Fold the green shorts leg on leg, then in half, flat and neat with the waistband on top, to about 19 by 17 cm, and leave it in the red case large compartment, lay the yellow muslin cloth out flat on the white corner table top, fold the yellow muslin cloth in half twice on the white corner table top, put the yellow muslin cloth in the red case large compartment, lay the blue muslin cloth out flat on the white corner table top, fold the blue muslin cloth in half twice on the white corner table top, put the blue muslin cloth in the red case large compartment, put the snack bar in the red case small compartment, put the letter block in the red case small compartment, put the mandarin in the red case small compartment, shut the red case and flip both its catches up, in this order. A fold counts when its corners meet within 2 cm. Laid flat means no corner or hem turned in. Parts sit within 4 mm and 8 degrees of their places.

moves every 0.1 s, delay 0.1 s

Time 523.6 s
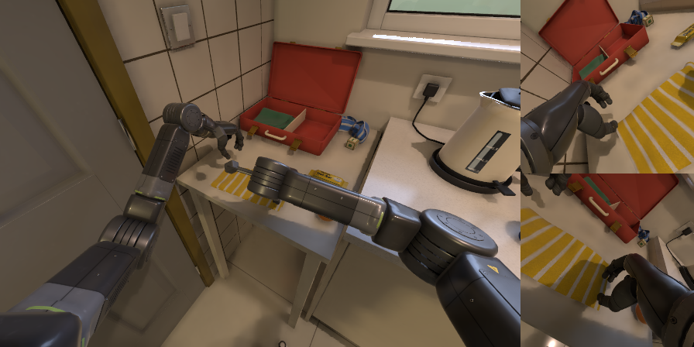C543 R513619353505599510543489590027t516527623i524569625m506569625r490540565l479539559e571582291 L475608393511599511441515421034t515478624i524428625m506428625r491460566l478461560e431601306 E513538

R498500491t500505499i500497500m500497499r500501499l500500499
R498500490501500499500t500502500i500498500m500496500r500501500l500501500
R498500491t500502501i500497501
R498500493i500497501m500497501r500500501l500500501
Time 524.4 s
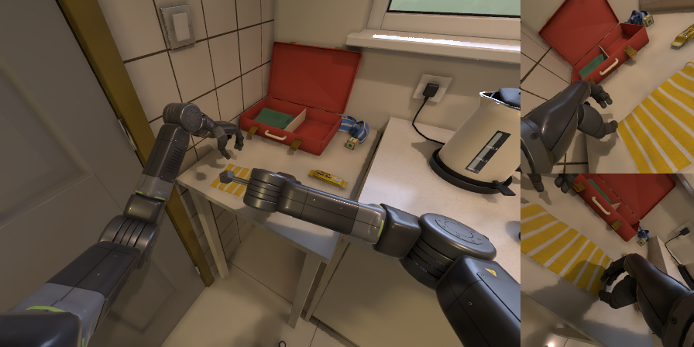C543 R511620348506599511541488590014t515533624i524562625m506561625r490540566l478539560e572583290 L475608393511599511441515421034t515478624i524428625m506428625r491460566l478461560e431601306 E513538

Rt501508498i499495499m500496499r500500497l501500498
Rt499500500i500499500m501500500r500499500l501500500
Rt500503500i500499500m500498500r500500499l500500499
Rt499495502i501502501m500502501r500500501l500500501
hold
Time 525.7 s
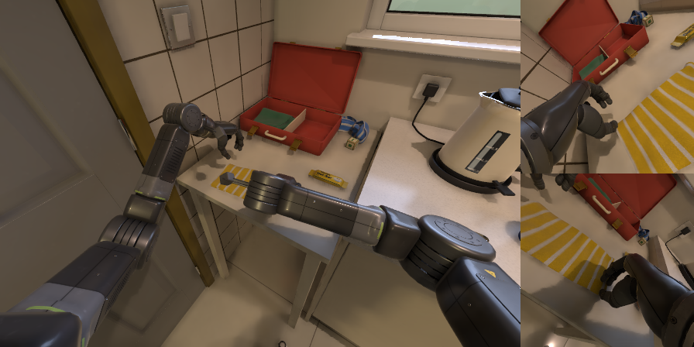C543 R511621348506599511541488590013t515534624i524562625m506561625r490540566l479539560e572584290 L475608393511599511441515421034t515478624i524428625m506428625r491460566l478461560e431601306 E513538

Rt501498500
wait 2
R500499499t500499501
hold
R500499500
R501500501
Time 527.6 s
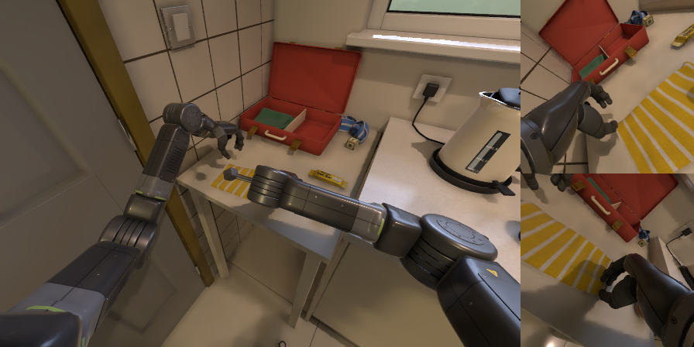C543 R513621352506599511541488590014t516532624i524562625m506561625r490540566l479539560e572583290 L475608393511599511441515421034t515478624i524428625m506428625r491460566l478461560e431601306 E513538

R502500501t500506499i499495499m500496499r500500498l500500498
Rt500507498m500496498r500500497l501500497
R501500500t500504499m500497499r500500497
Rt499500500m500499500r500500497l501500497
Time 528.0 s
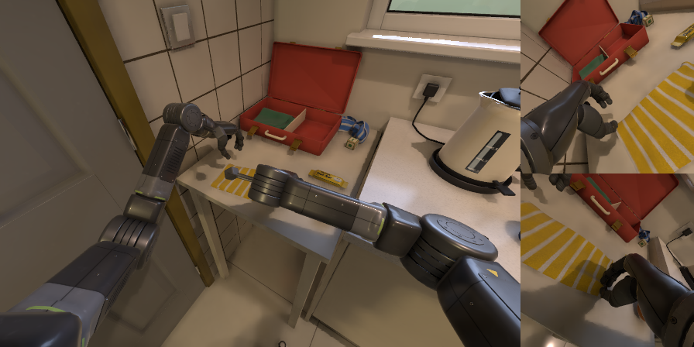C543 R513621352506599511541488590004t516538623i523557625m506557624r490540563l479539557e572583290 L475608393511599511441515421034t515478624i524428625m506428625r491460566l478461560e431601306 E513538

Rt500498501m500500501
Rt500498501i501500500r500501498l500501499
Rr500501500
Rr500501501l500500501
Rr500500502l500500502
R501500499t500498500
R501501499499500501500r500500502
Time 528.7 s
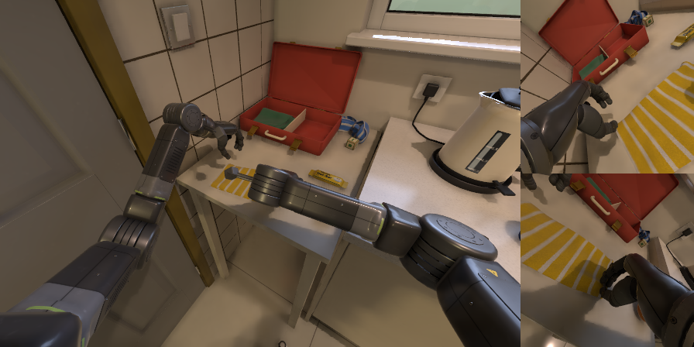C543 R513621352506599511541488590005t515537623i524557625m506557625r490541563l479540557e572583290 L475608393511599511441515421034t515478624i524428625m506428625r491460566l478461560e430601306 E513538

R501501500498500501500t500498501l500499501
R501501500497500501500
R501502500497500501500t500498501
Rt500496501i500502501m500502501r500500501l500500501
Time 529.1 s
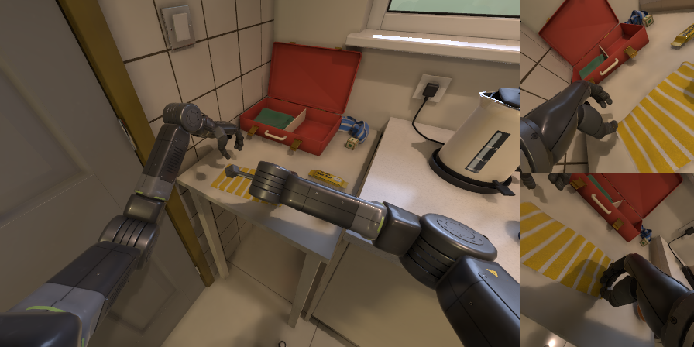C543 R513621353504600508542491591005t515537624i524557625m506557625r490541564l478539558e572583290 L475608393511599511441515421034t515478624i524428625m506428625r491460566l478461560e430601306 E513538

Rt500495501i500505501m500505501r500500502
Rt500494501i500506501m500506501l501500502
Rt500493501i500504500m500505500
Rt500493501
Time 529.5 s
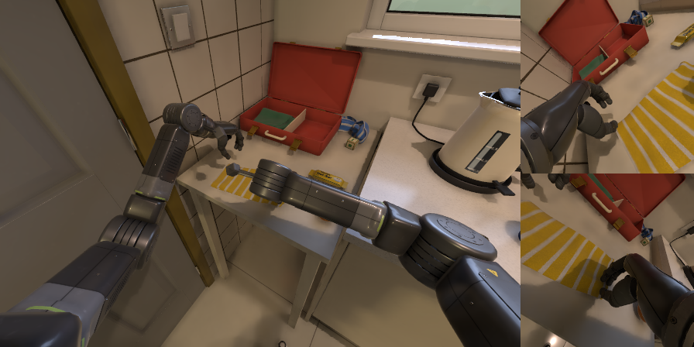C543 R513621353504600507542492591012t515536623i524563626m506562625r490541566l479539560e572583291 L475608393511599511441515421034t515478624i524428625m506428625r491460566l478461560e431601306 E513538

Rt500492502m500502500
R501501498t500491502m500501500
Rt500488502i500503500m500502500
R501502499t500487501
R501502500499500501500t500487501m500502500
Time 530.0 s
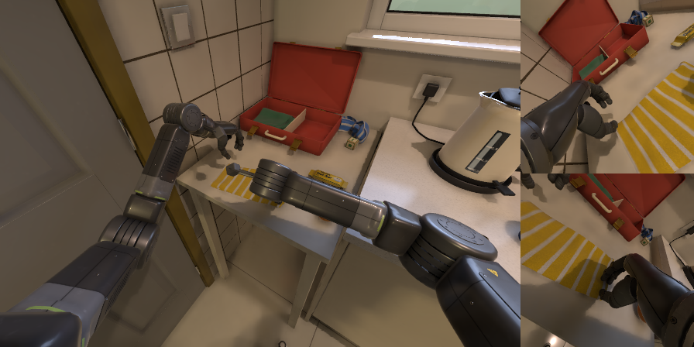C543 R513621353504600507542492591018t515531624i524565625m506565625r490541566l479539560e572583290 L475608393511599511441515421034t515478624i524428625m506428625r491460566l478461560e431601306 E513538

R502502501t500486501i500503500m500503500
R502502501t501487501i500503500m500504500
R502502501499500500500t501487501i500504500m500504500
R502502501t501487501i500504500m500504500
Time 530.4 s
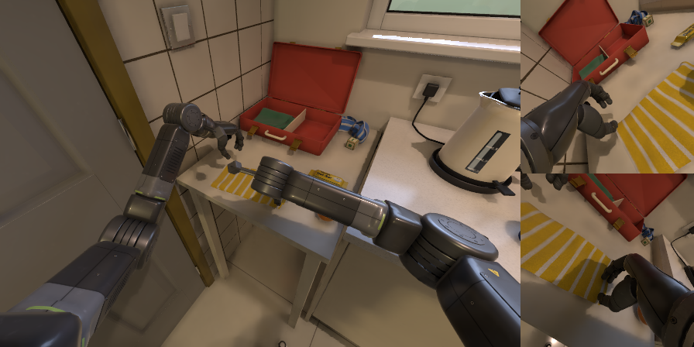C543 R514621354503600506542493591031t515523624i524568625m506569625r490541566l479539560e572583290 L475608393511599511441515421034t515478624i524428625m506428625r491460566l478461560e430601306 E513538

R502502501499500500500t500487501i500504500m500504500
R502502501499500500500t500489500i500504500m500504500
R501502501t500489500i500504500m500504500
R501502501t500490500i500504500m500504500
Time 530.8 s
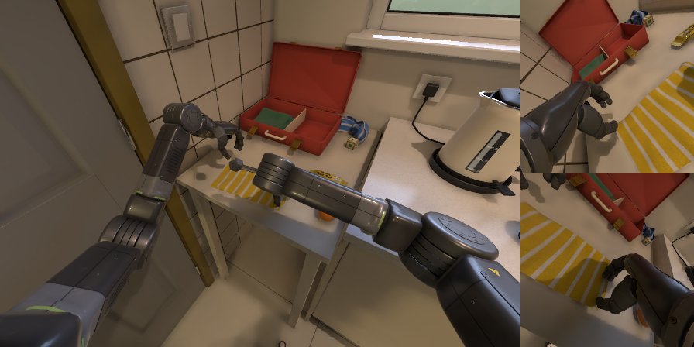C543 R514621355502600505542495591046t515513624i524574625m506575625r490541566l479539560e571583291 L475608393511599511441515421034t515478624i524428625m506428625r491460566l478461560e430601306 E513538

R502502501500500500500i500504500m500504500
R502502501t500492500i500505500m500504500
R502501501500500500500m500504500
R502501501t500493499i500505500m500505500
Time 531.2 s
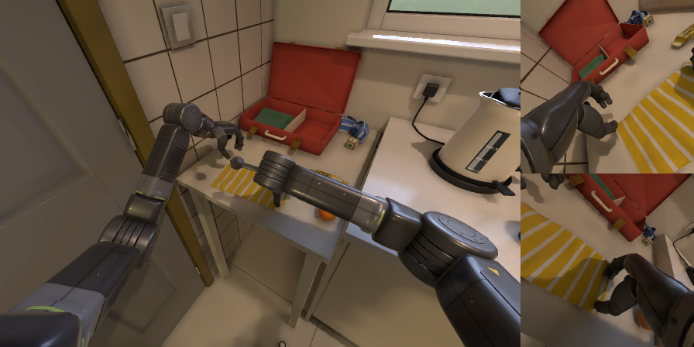C543 R515621356502600504542495591056t515508624i524579625m507579625r490541566l479539560e571582291 L475608393511599511441515421034t515478624i524428625m506428625r491460566l478461560e430601306 E513538

R502501501500500500500
R502501501t501494499i500505500m500505500
R502501501500500500500t501496500m500503500
R502501502t500495500i500505500m500504500
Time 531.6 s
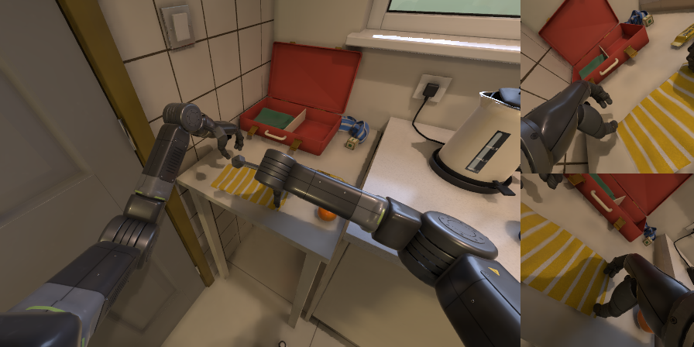C543 R515621357502600503542496591067t515503623i524585625m507585625r490541566l479539560e571582291 L475608393511599511441515421034t515478624i524428625m506428625r491460566l478461560e430601306 E513538

R502501502t500497500m500503500
R502501502t500496500i500504500m500505500
R502501501500500500500
R503501502t501497501i500505500m500504500
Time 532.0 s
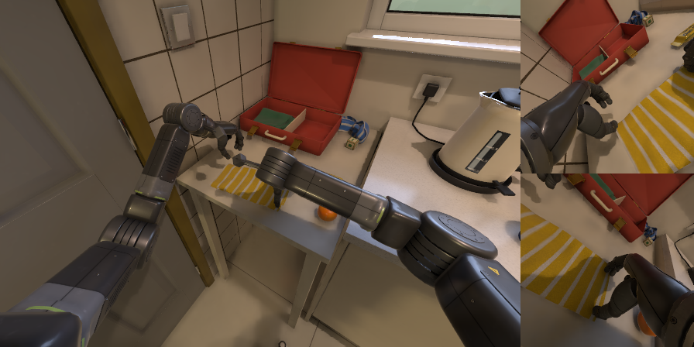C543 R516621358502600503542497591075t515499624i524588626m507590625r490541566l479539560e571582291 L475608393511599511441515421034t515478624i524428625m506428625r491460566l478461560e430601306 E513538

R503501502i500506500m500503500
R503502502t500498500i499506499m500504500
R502502502t500498500i500504500m500504500
R502501502t500497500i500504500m500505500
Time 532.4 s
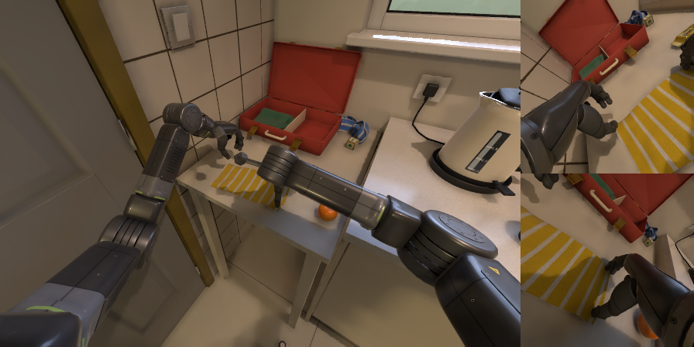C543 R516621359501600503542497591085t515495624i524595625m507594625r490541566l479539560e571582291 L475608393511599511441515421034t515478624i524428625m506428625r491460566l478461560e430601306 E513538

R502501502m500505500
R503501502m499505500
R503501501t500501500m499502500
R503501501t500503501
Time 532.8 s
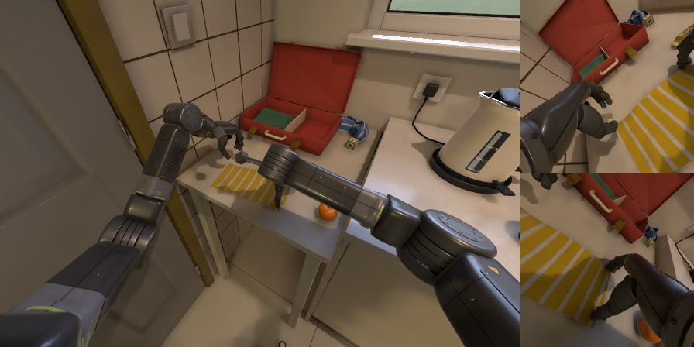C543 R517622361501600502542497591094t515490623i524598625m506600625r490541566l479539560e571582291 L475608393511599511441515421034t515478624i524428625m506428625r491460566l478461560e431601306 E513538

Rt500507502i500498500m500498500
R502501500t500512503i500496501m500495500r500500498l500500498
Rt500517503i500494501m500493500r500500497l500500497
hold
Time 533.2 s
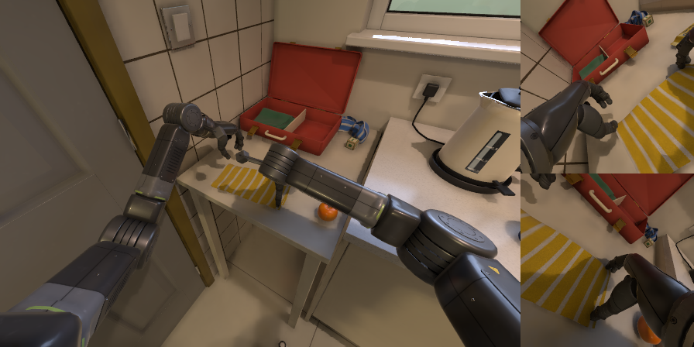C543 R517621361501600502542497591087t515493625i524595626m506596625r490541565l479539559e571582291 L475608393511599511441515421034t515478624i524428625m506428625r491460566l478461560e431601306 E513538

R502503500t500511501r500500497l501500497
Rt501506500m501500500r500500497
Rt501503500i500501499m500502500l500500498
R501499499500500500500t501503500m500502500r499501497l500501498
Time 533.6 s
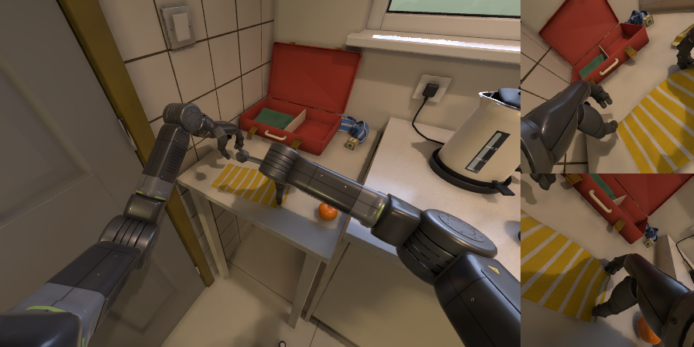C542 R515616360501600502542498591080t515498625i524592626m506594625r491541561l479539555e569576290 L474602392511599511440515421034t515478624i524428625m506428625r491460566l478461560e429596306 E513538

R501500499t501503500r499501499l500501499
R501501500r500500501l500501501
R501501499499500500500t500501500r500500502l500500502
R501500499498500501500m500499500r500500502l500499502
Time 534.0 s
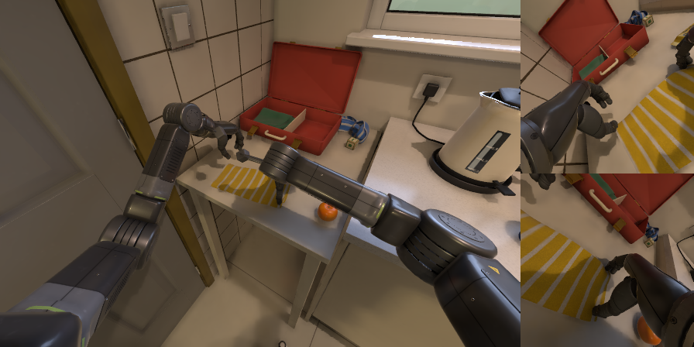C543 R517621361501600501542499591080t515499625i524593625m506594625r490541561l479540555e571582291 L475608393511599511441515421034t515478624i524428625m506428625r491460566l478461560e431601306 E513538

R501499500497500501500r500500502l500499502
R502498500496500502500m500499500
R501498500496500502500r500500502l501500501
R501498499496500502500l501500501
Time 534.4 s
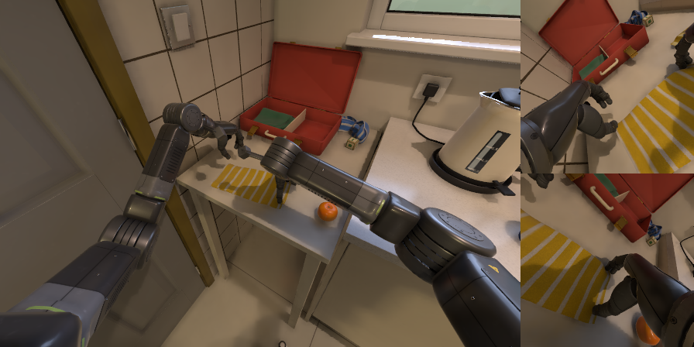C543 R517621361499600496542504591078t515500625i524593625m506594625r490541563l479539557e570581292 L475608393511599511441515421034t515478624i524428625m506428625r491460566l478461560e431601306 E513538

R501498499496500502500
R501498500496500502500t500495500i500506500m500505500r500500502l500500502
R501498500497500502500i500507500m500506500
R501499499498500501500m501506500
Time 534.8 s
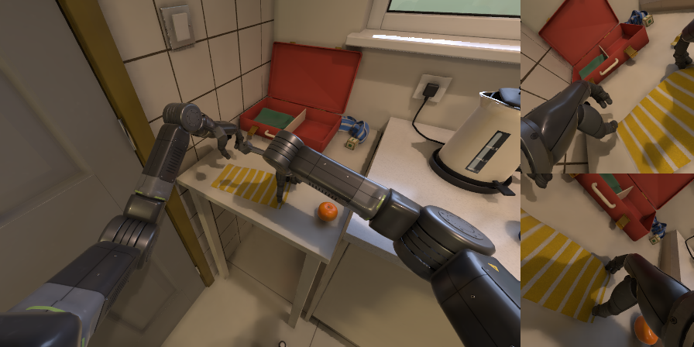C543 R517620361496600491542510590086t515496625i524598626m506597625r490541565l479539559e569580292 L475608393511599511441515421034t515478624i524428625m506428625r491460566l478461560e430601306 E513538

Ri500503500m501504500r500499501
hold
R501499499
Ri500500499m500502500
Ri500499499
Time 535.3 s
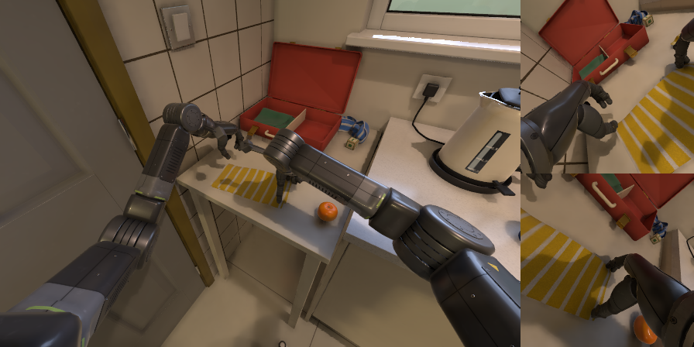C543 R517620361496599491542510590090t515495625i524600625m507600625r490540566l479539559e569580292 L475608393511599511441515421034t515478624i524428625m506428625r491460566l478461560e431601306 E513538

hold
Ri500499500m499500500
hold
Ri500499501
R501498499m500499501
R501497499m500499500
R501495499i500499500m500498500
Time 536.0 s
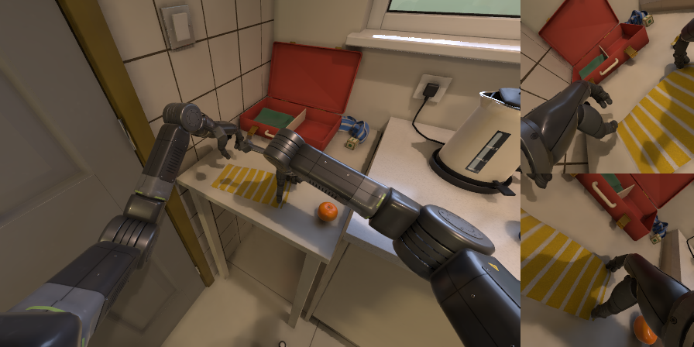C543 R517620361496599490542510590089t515495625i524599626m506600626r490540566l479539559e569580292 L475608393511599511441515421034t515478624i524428625m506428625r491460566l478461560e431601306 E513538

R500492499
R500491499501500500500
R500493498
R501496498502499499500t500503500i500496500m500496500
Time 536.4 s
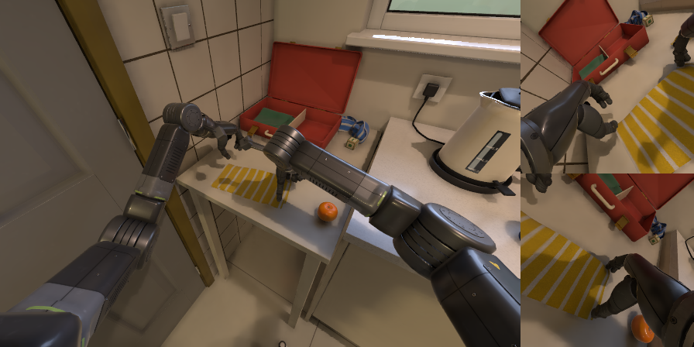C543 R517617361496600491542510590088t515495625i524598625m506598625r490540566l479539559e569579292 L475608392511599511441515421034t515478624i524428625m506428625r491460566l478461560e430601306 E513538

R500498497503498499500t500504500i500495500m500495500
R499499496504498499500t500507500i500496500m500495500
R498499494504498499500t500503500i500496500m500495500
R497498493503498499500t500506500i500492500m500495500
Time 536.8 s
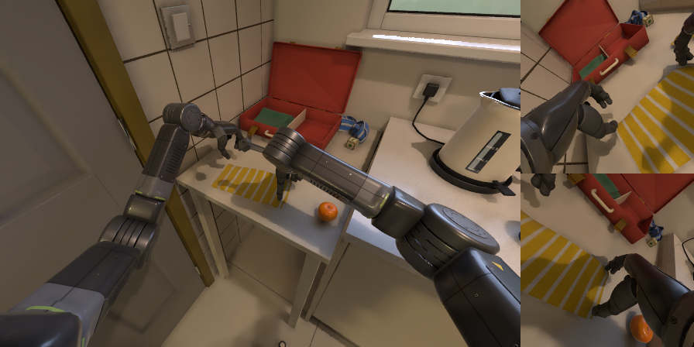C543 R517617360498600495540506592077t515501625i524593626m506593625r490540566l479539559e571580292 L475608393511599511441515421034t515478624i524428625m506428625r491460566l478461560e430601306 E513538

R497499491503498499500t500508500i500496500m500495500
R496499490504498499500t500509500i500494500m500492500
R496499490504498498500t500509500m500495500
R496499489503498498500t500509500i500492500m500493500
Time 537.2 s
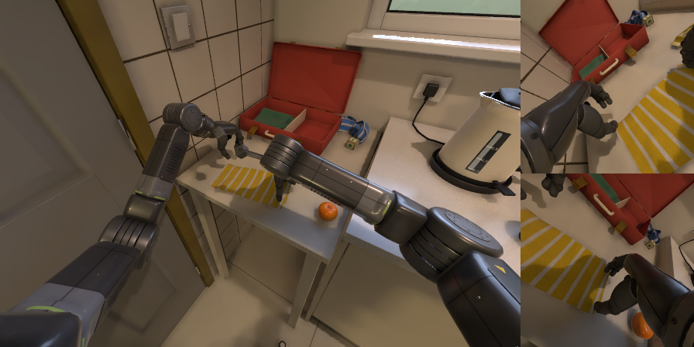C543 R515617358499600500537500593060t515510625i524585626m506585625r490540566l479539559e572581291 L475608393511599511441515421034t515478624i524428625m506428625r491460566l478461560e430601306 E513538

R496499489503498499500t500508500i500490500
R496499489503498499500t500509500i500488500m500492500
R496499491t500504500i500495500m500489500
R498499494502499499500t500504500i500495500m500495500
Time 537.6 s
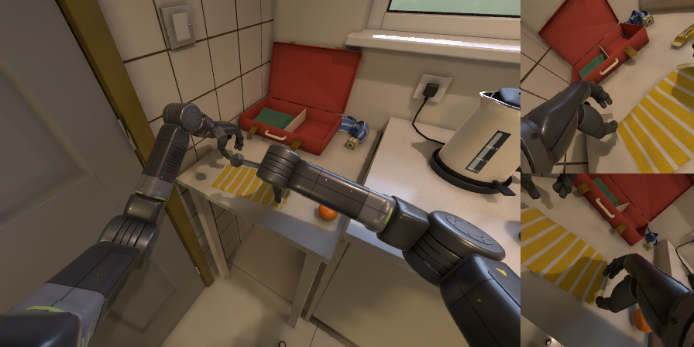C543 R513617354501600504535496594039t515520625i524573626m506577625r490540566l479539559e573582290 L475608393511599511441515421034t515478624i524428625m506428625r491460566l478461560e430601306 E513538

R499499496t500503500m500495500
R500499498500500500500t500505499i500496500m500499500r500500499
Rt500502500i500499500
Rm500499500
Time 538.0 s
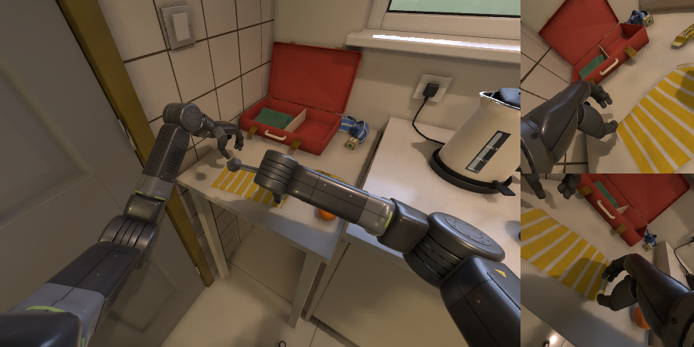C543 R513617353502600505534495594030t515525625i524569626m506570625r490540566l479539559e573582290 L475608393511599511441515421034t515478624i524428625m506428625r491460566l478461560e431601306 E513538

Rt500499500
hold
Rr500500501
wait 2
Re502494501
Re504487503
Re505481505
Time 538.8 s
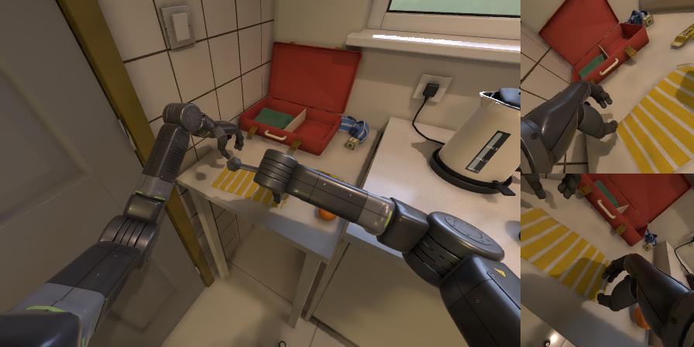C543 R513617353502600505534495594031t515524625i524569626m506570625r490540566l479539559e574580291 L475608393511599511441515421034t515478624i524428625m506428625r491460566l478461560e430601306 E513538

hold
Re502492502
hold
hold
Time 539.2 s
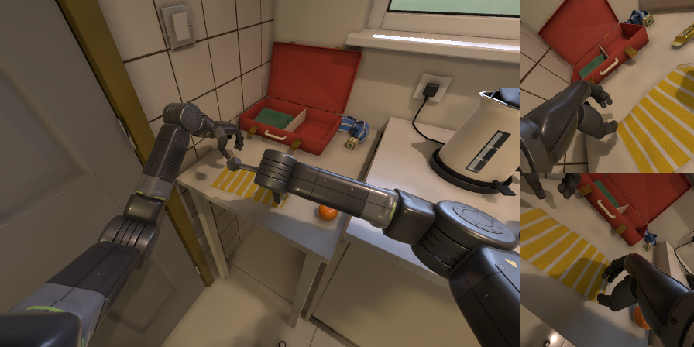C543 R513617353502600505534495594031t515524625i524569626m506570625r490540566l479539559e575576292 L475608393511599511441515421034t515478624i524428625m506428625r491460566l478461560e430601306 E513538

R501499498501500500500t500502500i500498500m500499500 L502498498500503500500t500502500i500499500m500499500
Rt500501500i500499500 L504499496500506501500t500507500i500493500m500493500
R500499498502500500500t500506499i500496499m500497499r500500499 L506499495500509502500t500513500i500488500m500488500
R500498498502500499500t500502500i500497500m500498500 L508500494499511502500t500516500i500484500m500484500
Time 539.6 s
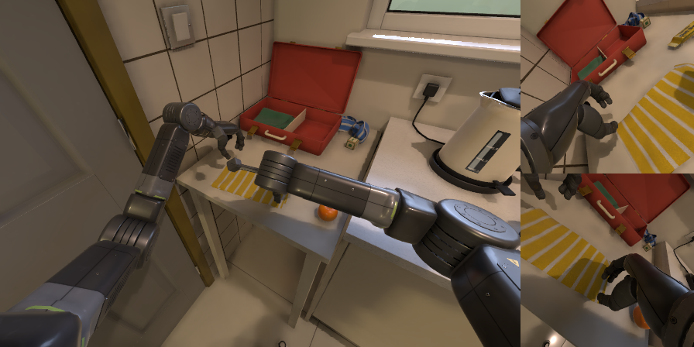C543 R513617353502600506534494594028t515525624i524568626m506569625r490540566l479539559e575576292 L476608392511599510436515424043t515482624i524424625m506424625r491460566l478461560e431601307 E513538

R500498497502500499500t500503500i500498500m500499500 L509500493499513502500t500514500i500487500m500487500
R500498497503500499500t500508498i499496499m500496499r500501498l500500499 L510501492499514502500t500508500
R500499497503500499500t500501500i500499500m500499500r500500501l500500501 L511501492500514502500
R500499497503500499500t500505499i500497499m500497499r499500500l500500499 L511502492499515501500
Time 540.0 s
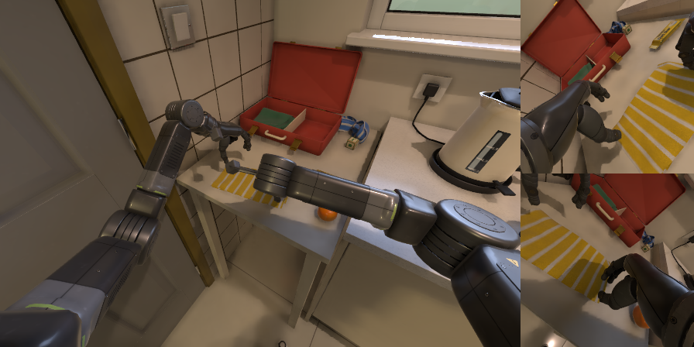C543 R513617352503599510534490593017t515532623i523564625m506565625r490540565l479539559e575576292 L479609389509599507423512437074t515498624i524409625m506409625r491460566l478461560e432598308 E513538

R500499497503500499500t500497501i500501501m500499501r500500501l500500501 L510502493499515501500
R500499497503500499500t500502500i500499500m500499500l501500500 L510503493499515502500
R500499497503500499500t500497501i500501501m500500501 L510504492499514502500
R500499497503500499500 L509503492500514502500
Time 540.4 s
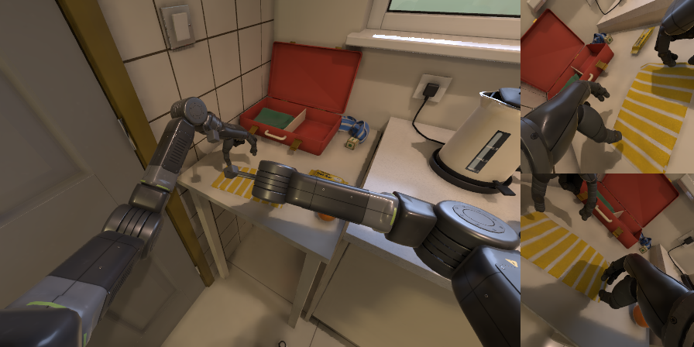C543 R512617352505599514534486593017t515532624i523563625m506564625r490540566l479539559e575577292 L483610387508600504412509454074t515498624i524409625m506409625r491460566l478461560e434596310 E513538

R500499497503500499500i500501500 L509503492500515502500
R500499498503500499500 L509504493499515502500
R499499498503500499500 L510505493499515502500
R499500497503500499500 L510505493500514502500
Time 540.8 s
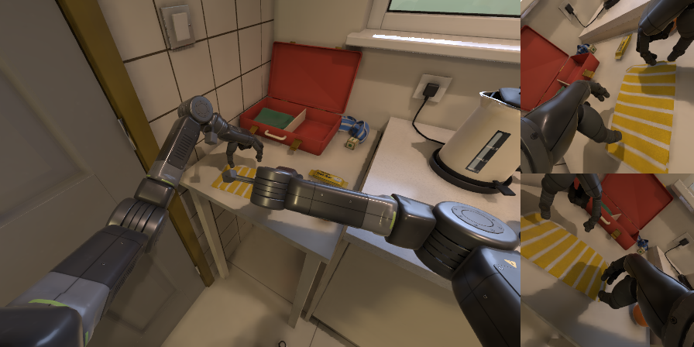C543 R512617351506598518534481592019t515530624i523564625m506564626r490540566l479539559e575577291 L487612384506600502404507473074t515498624i524409625m506409625r491460566l478461560e437593312 E513538

R499501496504500499500 L509506492500514502500
R500501496504500499500 L509507492500515502500
R500501497504500499500 L509508492500514502500
R501501498503500499500 L509507493500513502500
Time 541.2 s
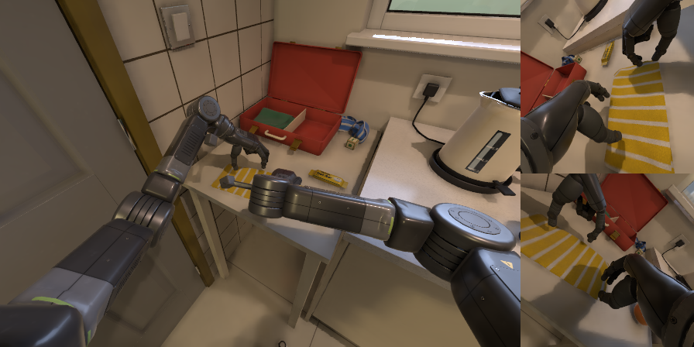C543 R512618350508597523533476591019t515530624i523564625m506564626r490540566l479539559e575578291 L491616381503600501400504496074t515498624i524409625m506409625r491460566l478461560e441591314 E513538

R500501498503500499500 L507506494500510501500
R500500498502500499500 L505504496500507501500
L502502497500504501500
hold
